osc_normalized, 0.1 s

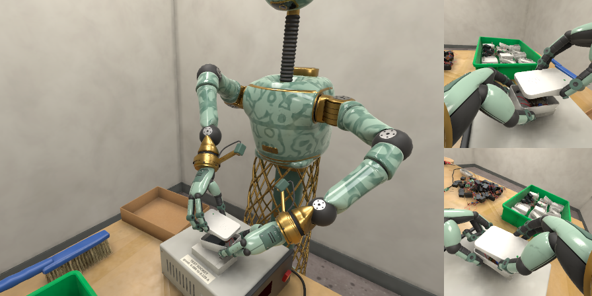R 509 64 182, 1 45 -89, 100 -1 0, 48, tips 16 10 105, 20 71 106, 4 71 105. L 508 115 142, 0 -80 -61, -100 0 0, 27, tips 14 -14 104, 12 -70 105, 5 -38 53. Camera 864 358 529, -74 -57 -36, -61 79 2

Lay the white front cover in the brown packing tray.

[0.000, 0.000, 0.000, 0.000, 0.000, 0.000, 0.16, 0.000, 0.000, 0.000, 0.000, 0.000, 0.000, 0.000, 0.000, 0.000, 0.000, 0.000, 0.000, 0.000, 0.000, 0.000, 0.70, 0.000, 0.000, 0.000, 0.000, 0.000, 0.000, 0.000, 0.000, 0.000]
